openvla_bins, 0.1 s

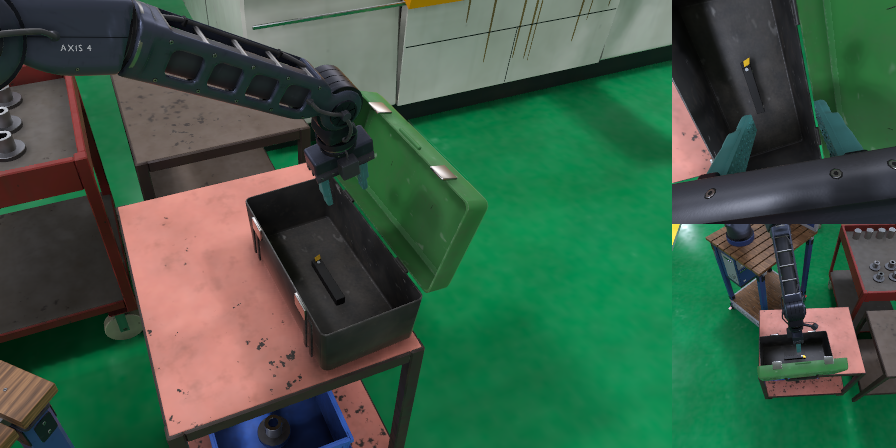R 17 -64 1099, 12 59 80, 89 -42 18, 62. Camera 1579, 2 -73 -69

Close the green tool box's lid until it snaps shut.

138 114 121 129 134 122 150
